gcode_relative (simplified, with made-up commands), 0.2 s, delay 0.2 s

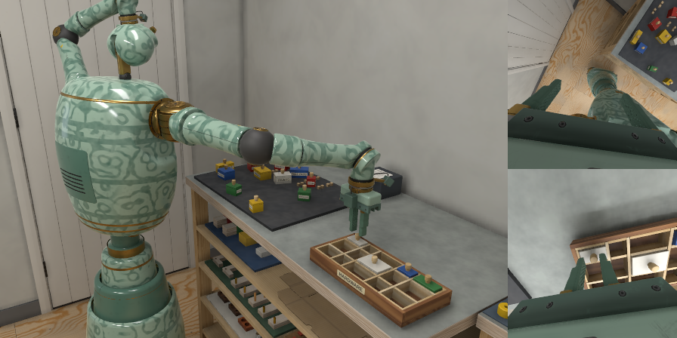R 273 -730 80, -1 -1 -100, -33 -95 1, 26. L 287 239 485, 10 0 -100, 0 -100 0, 110. Base. Camera -788 -1243 680, 72 60 -34, 64 -77 -1

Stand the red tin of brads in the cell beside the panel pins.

T1 G91 G1 X35.4 Y38.9 Z3.4 A-0.1 B0.1 C5.1 S26.4
